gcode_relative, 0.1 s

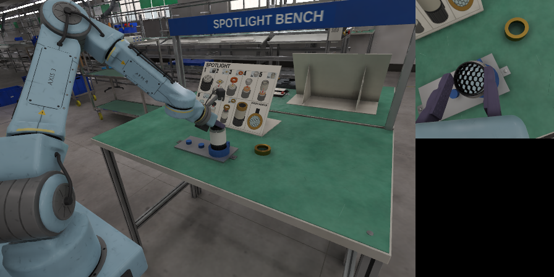R 611 -54 127, 74 -21 -64, -27 -96 0, 46. Base. Camera 1 -463 457, 70 54 -46, 58 -81 -8

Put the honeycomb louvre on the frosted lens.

G91 G1 X0.1 Y-0.1 Z-0.8 A0.0 B0.0 C0.0 S40.2
